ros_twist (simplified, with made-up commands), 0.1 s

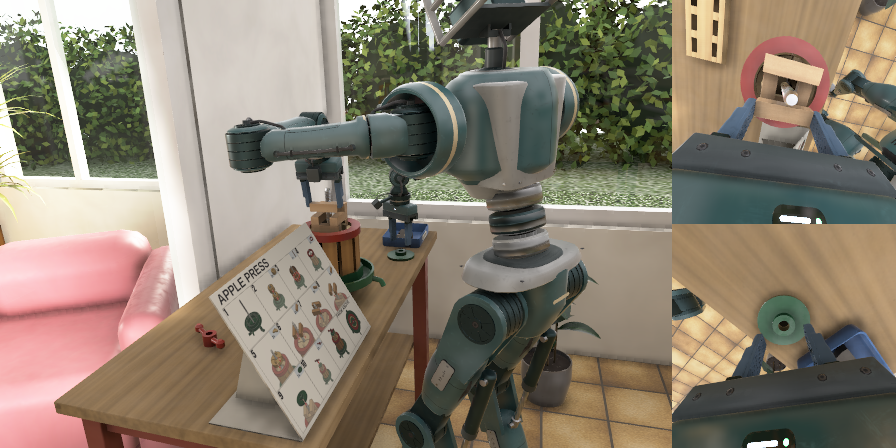R 502 -200 60, 1 0 -100, 100 -1 1, 54. L 420 163 279, 10 -17 -98, -86 -51 0, 75. Base. Camera -655 1003 648, 74 -60 -30, -65 -76 -6

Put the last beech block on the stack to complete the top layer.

right_twist: {linear: {x: 0.007, y: 0.001, z: -0.100}, angular: {x: 0.00, y: 0.00, z: 0.00}}
right_gripper: {position: 0.054}
left_twist: {linear: {x: -0.006, y: 0.000, z: -0.052}, angular: {x: 0.00, y: 0.00, z: 0.00}}
left_gripper: {position: 0.065}
cmd_vel: {linear: {x: 0.000, y: 0.000}, angular: {z: 0.00}}
